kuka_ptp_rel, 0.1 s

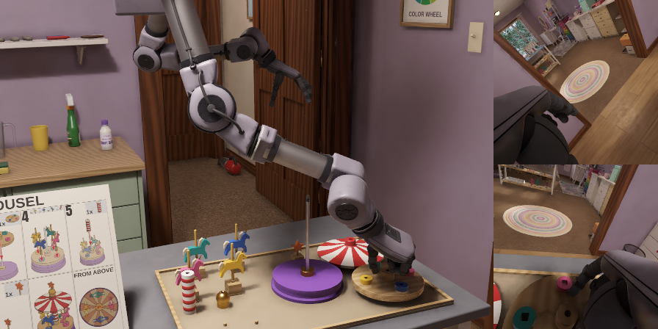R joints 9 12 58 38 -33 -8, 488 -325 58, 2 32 -95, 99 -16 -3, 26, tips 15 18 124, 23 75 125, 5 43 74, -11 40 66, -27 38 59. L joints -29 31 131 12 -59 25, 359 351 311, 7 0 -100, -100 -2 -7, 96, tips 15 12 123, 26 -105 124, 5 -106 125, -16 -106 122, -40 -102 103. Torso joints 736. Base. Camera 139 -1402 612, 4 96 -28, 100 -5 -2

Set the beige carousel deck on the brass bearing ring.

R: PTP_REL {A1 0.38, A2 -0.01, A3 -0.88, A4 0.52, A5 0.36, A6 -0.68}
R: GRIP(21.6)
R: SET_index({index_x 0.4, index_y -1.2, index_z 0.0})
L: PTP_REL {A1 0.02, A2 -0.07, A3 0.00, A4 -0.01, A5 -0.03, A6 -0.05}
